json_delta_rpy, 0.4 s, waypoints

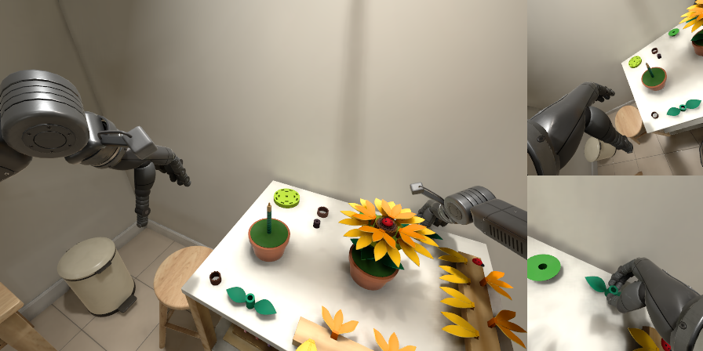R 703 -341 832, 7 16 -98, 93 -37 0, 13, tips 15 33 124, 24 61 125, 6 61 125, -10 40 58, -21 40 52. L 416 260 1095, 0 -1 -100, -99 17 0, 96, tips 15 12 123, 21 -106 124, 4 -106 125, -13 -107 122, -28 -104 102. Base. Head 11 32. Camera 108 17 1384, 81 16 -57, 18 -98 -1

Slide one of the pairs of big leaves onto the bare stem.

{"right": {"position": {"x": 3.5, "y": 26.9, "z": 27.3}, "rotation": {"roll": 0.0, "pitch": 0.0, "yaw": 0.5}, "grip": 0.00, "thumb": {"thumb_x": 1.0, "thumb_y": 5.9, "thumb_z": -1.2}, "index": {"index_x": -1.0, "index_y": -2.8, "index_z": -0.7}, "middle": {"middle_x": -0.1, "middle_y": -3.5, "middle_z": -1.4}, "ring": {"ring_x": -0.5, "ring_y": 0.9, "ring_z": -0.8}, "little": {"little_x": 0.2, "little_y": 0.4, "little_z": -0.6}}, "left": {"position": {"x": -0.1, "y": -0.4, "z": 0.1}}, "base": {"forward": -0.1, "left": 0.0, "turn_left": 0.0}}
